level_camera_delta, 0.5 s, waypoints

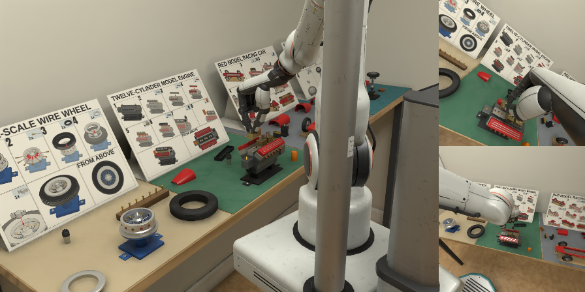R 78 466 1274, -8 100 4, -75 -9 65, 0, tips 22 56 176, 24 77 178, 9 64 89, -15 61 79, -31 60 72. Base. Camera 641, -2 38 92, 100 5 0

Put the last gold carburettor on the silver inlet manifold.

R507520498500509499501t502512496i501488496m500500500r500500500l501499501 B500500500
